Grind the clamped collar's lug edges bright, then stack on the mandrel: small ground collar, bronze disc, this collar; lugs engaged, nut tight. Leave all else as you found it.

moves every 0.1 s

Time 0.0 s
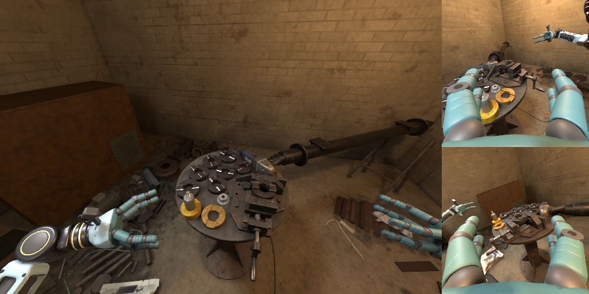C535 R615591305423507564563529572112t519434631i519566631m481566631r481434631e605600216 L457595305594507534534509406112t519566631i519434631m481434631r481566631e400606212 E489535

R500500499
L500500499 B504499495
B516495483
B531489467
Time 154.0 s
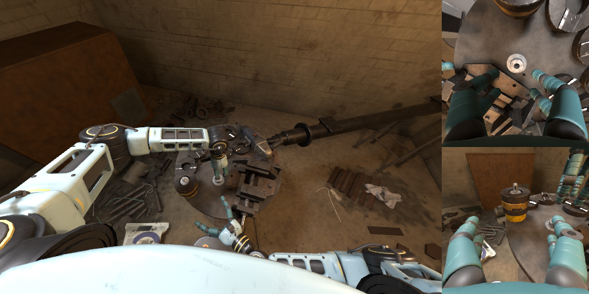C554 R495653283432525569571500570112t518434631i519566631m481566631r481434631e600605242 L501650327499600499465501594050t518533631i519467631m481467631r481533631e430575306 E509554

L500513499
hold
hold
hold
L499512501
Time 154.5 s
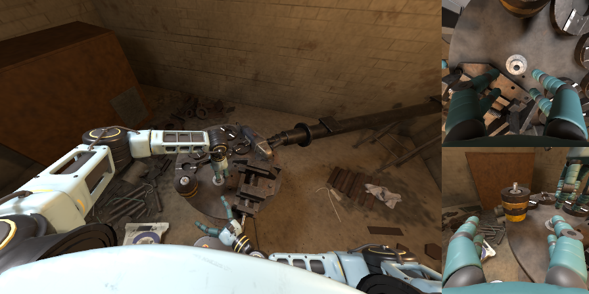C554 R495653283432526569571500570112t518434631i519566631m481566631r481434631e601605241 L501652327500600500462500593050t518533631i519467631m481467631r481533631e431576306 E509554

L499525502
L499535502
L500536501501500499500
L500533499
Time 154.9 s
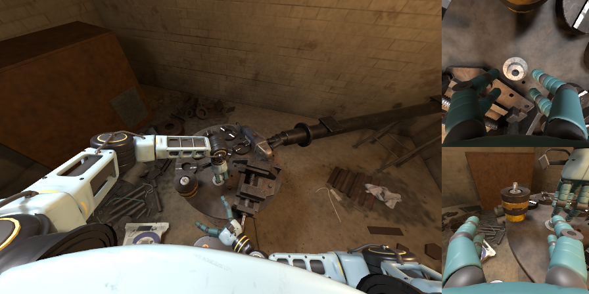C554 R495653283432526569571500570112t518434631i519566631m481566631r481434631e601605241 L501662328500600499462500593050t518533631i519467631m481467631r481533631e433580304 E509554

L499528499
L500522499
L500517499
L500510499
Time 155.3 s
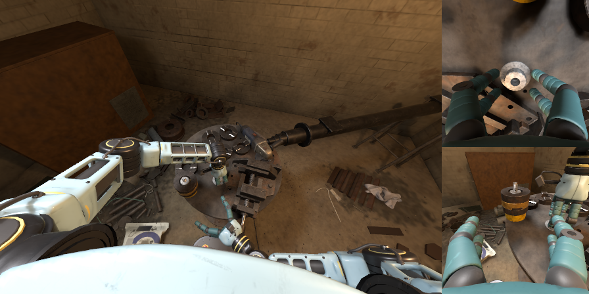C554 R495653283432526569571500570112t518434631i519566631m481566631r481434631e601605241 L501671328500600500462500593050t518533631i519467631m481467631r481533631e436584303 E509554

hold
hold
hold
Lt500495500i500505500m500505500r500495500
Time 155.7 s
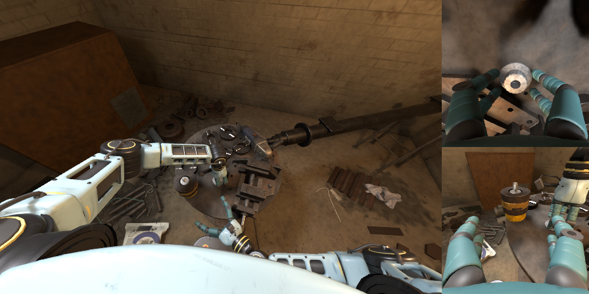C554 R495653283432526569571500570112t518434631i519566631m481566631r481434631e601605241 L501672328500600500462500593049t518533631i519467631m481467631r481533631e436585302 E509554

hold
Lt500495500i500505500m500505500r500495500
Lt500495500i500506500m500505500r500495500
L499500499t500495500i500506500m500505500r500495500
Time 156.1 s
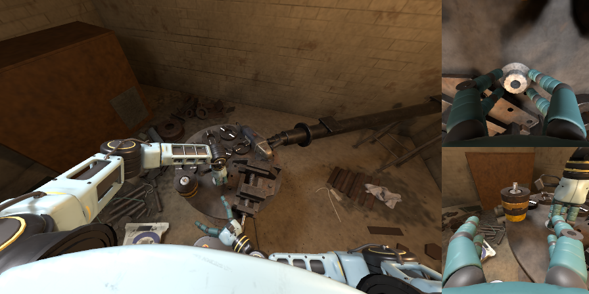C554 R495653283432526569571500570112t518434631i519566631m481566631r481434631e601605241 L501672328500600500462500593036t518526631i519474631m481473631r481527631e436585302 E509554

Lt500495500i500506500m500505500r500494500
Lt500495500i500506500m500505500r500494500
Lt500495500i500506500m500505500r500494500
Lt500495500i500506500m500505500r500494500
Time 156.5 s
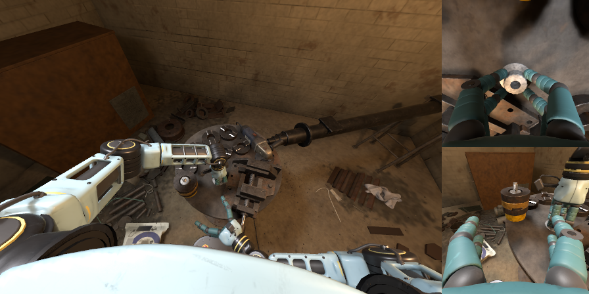C554 R495653283432526569571500570112t518434631i519566631m481566631r481434631e601605241 L500673328500600500462500593023t518520631i519480632m481479631r481520631e436585302 E509554

Lt500495500i500506500m500505500r500494500
Lt500501500i500500499m500505500r500499500
Lt500495498i500509497m500507498r500492497
Lt500485494i500524490m500522491r500477490
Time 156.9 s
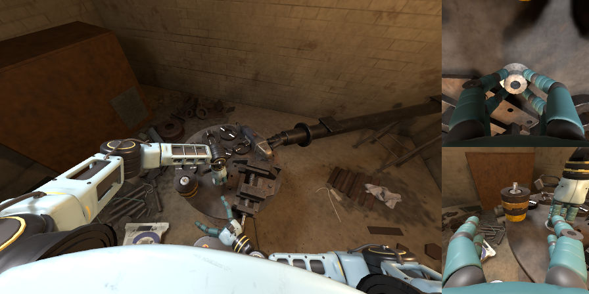C554 R495653283432526569571500570112t518434631i519566631m481566631r481434631e601605241 L500673328500600500462500593019t519518631i519482631m481482631r481518631e436585302 E509554

Lt500480491i500531484m500528485r500469484
L500497499i500529485m500527486r500471485
L500484499
L499470499500498500500t499483493r500473486
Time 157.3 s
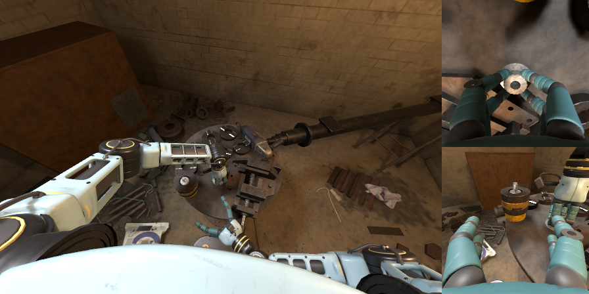C554 R495653283432526569571500570112t518434631i519566631m481566631r481434631e601605241 L500670328500600500462500593015t519516630i519484631m481484630r481516631e435584302 E509554

L494458498500493500500e483481508
L487452496500485500500t499482492i500529484m500527485r500471484
L479448493499476500500t499479490i500533481m500531482r500468481
R498500501 L473445490499469500500t499477489i500536478m500534479r500465478
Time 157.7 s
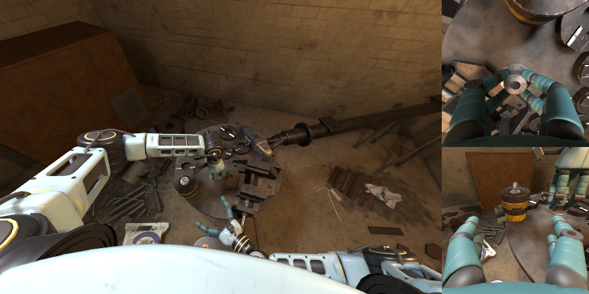C554 R495653283432526569571500570112t518434631i519566631m481566631r481434631e601605241 L496653326501600500445500584015t519516630i519484631m481484630r481515630e427577304 E509554

R491505508 L470446489499466501500t499476488i500537476m500535478r500464477
R483510516 L468451488499465501500
R477515523 L465462488499464501500
R474517526 L461473487499463500500
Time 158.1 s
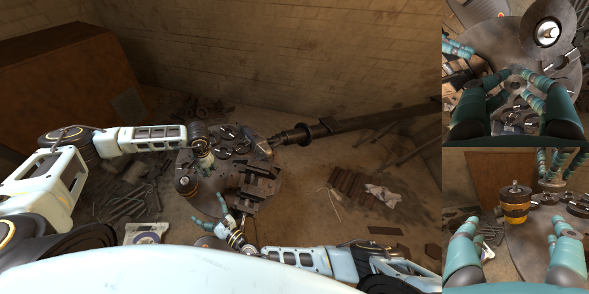C554 R489657289432525569571500570112t518434631i519566631m481566631r481434631e596607244 L485638322500600500416500554014t519515630i519485631m481484630r481515630e414571301 E509554

R474517527 L456485485500462500500
R474517527 L454494484500462500500
R474517526 L453499483499463501500
R476516524 L456500484499466501500e466486471
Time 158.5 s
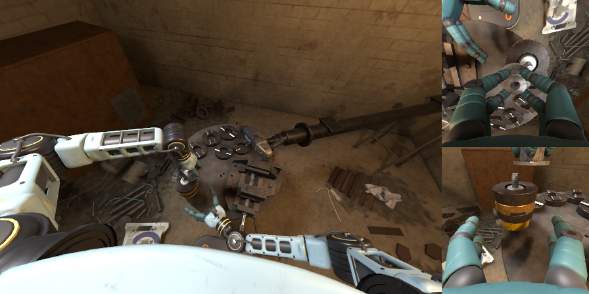C554 R480663298432525569571500570112t518434631i519566631m481566631r481434631e585611249 L469636317501600500401501512014t519515630i519485631m481484630r481515630e400568291 E509554

R483511517 L470500488499476501500e477490479
L485500493e490494490
hold
L501499499
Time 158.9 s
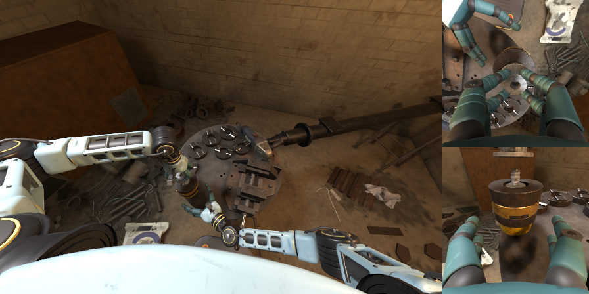C554 R477665302432526569571500570112t518434631i519566631m481566631r481434631e579612251 L464636315500600500400500497014t519515630i519485631m481484630r481515630e395566286 E509554

Li501537476m501536477r501464477
L501499499500500500500
L500499499
R496501503 L500501499
